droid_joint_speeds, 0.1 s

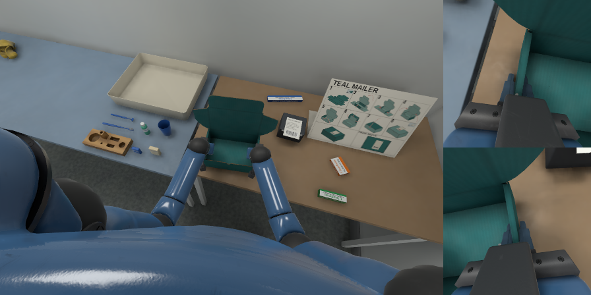R joints -25 7 83 -15 -63 25, 550 -55 840, 51 -2 -86, 4 -100 4, 14. L joints -6 0 89 -7 -61 11, 536 192 826, 48 6 -87, 5 -100 -4, 16. Torso joints 763. Base. Camera 90 14 1671, 48 11 -87, 22 -98 0

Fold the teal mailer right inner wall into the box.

[0.01, 0.01, -0.14, 0.00, 0.15, 0.02, 0.92, 0.00, 0.00, 0.00, 0.00, 0.00, 0.00, 0.86, 0.000, 0.000, 0.000, 0.00]
